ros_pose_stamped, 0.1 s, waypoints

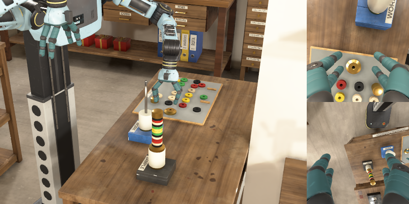R 344 -379 452, 0 0 -100, 0 100 0, 112, tips 19 -66 131, 19 66 131, -19 66 131, -19 -66 131. L 468 86 92, 7 -25 -97, -94 -34 2, 66, tips 18 41 131, 19 -41 131, -19 -41 131, -19 41 131. Base. Camera 1265 -1345 953, -45 76 -47, 85 52 1
right_pose: {position: {x: 0.3436, y: -0.3787, z: 0.4520}, orientation: {x: 0.000, y: -1.000, z: 0.000, w: 0.001}}
right_gripper: {position: 0.1117}
right_thumb: {thumb_x: 0.0186, thumb_y: -0.0659, thumb_z: 0.1311}
right_index: {index_x: 0.0186, index_y: 0.0658, index_z: 0.1312}
right_middle: {middle_x: -0.0186, middle_y: 0.0658, middle_z: 0.1312}
right_ring: {ring_x: -0.0186, ring_y: -0.0657, ring_z: 0.1312}
left_pose: {position: {x: 0.4680, y: 0.0865, z: 0.0917}, orientation: {x: 0.813, y: -0.567, z: 0.101, w: 0.085}}
left_gripper: {position: 0.0656}
left_thumb: {thumb_x: 0.0183, thumb_y: 0.0412, thumb_z: 0.1308}
left_index: {index_x: 0.0186, index_y: -0.0407, index_z: 0.1308}
left_middle: {middle_x: -0.0186, middle_y: -0.0408, middle_z: 0.1309}
left_ring: {ring_x: -0.0186, ring_y: 0.0408, ring_z: 0.1312}
base: {forward: 0.0000, left: 0.0000, turn_left: 0.000}

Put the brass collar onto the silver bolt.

right_pose: {position: {x: 0.3438, y: -0.3785, z: 0.4518}, orientation: {x: 0.000, y: -1.000, z: 0.000, w: 0.000}}
right_thumb: {thumb_x: 0.0186, thumb_y: -0.0658, thumb_z: 0.1312}
right_index: {index_x: 0.0186, index_y: 0.0657, index_z: 0.1312}
right_middle: {middle_x: -0.0186, middle_y: 0.0657, middle_z: 0.1312}
left_pose: {position: {x: 0.4678, y: 0.1225, z: 0.0618}, orientation: {x: 0.829, y: -0.560, z: 0.008, w: 0.012}}
left_gripper: {position: 0.0661}
left_thumb: {thumb_x: 0.0183, thumb_y: 0.0413, thumb_z: 0.1308}
left_index: {index_x: 0.0186, index_y: -0.0410, index_z: 0.1308}
left_middle: {middle_x: -0.0186, middle_y: -0.0406, middle_z: 0.1308}
left_ring: {ring_x: -0.0186, ring_y: 0.0407, ring_z: 0.1310}
base: {forward: 0.0005, left: -0.0003, turn_left: -0.001}
